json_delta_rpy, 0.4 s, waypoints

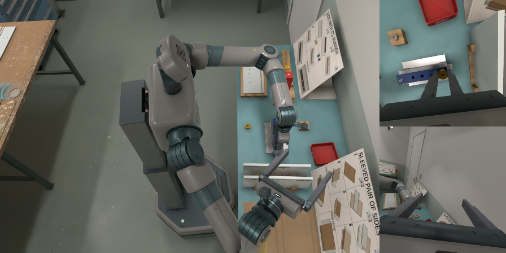R 446 -366 1416, 73 67 -12, 68 -71 17, 128. L 500 -49 928, 1 0 -100, -18 -98 0, 29. Base. Camera 172 -716 2300, -6 52 -85, 99 -8 -12

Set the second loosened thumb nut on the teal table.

{"right": {"position": {"x": -0.7, "y": 0.2, "z": 0.2}, "rotation": {"roll": -0.1, "pitch": -0.1, "yaw": 0.0}}, "left": {"position": {"x": -1.4, "y": -0.7, "z": 3.8}, "rotation": {"roll": -0.3, "pitch": 0.4, "yaw": 59.3}, "grip": 0.01}}
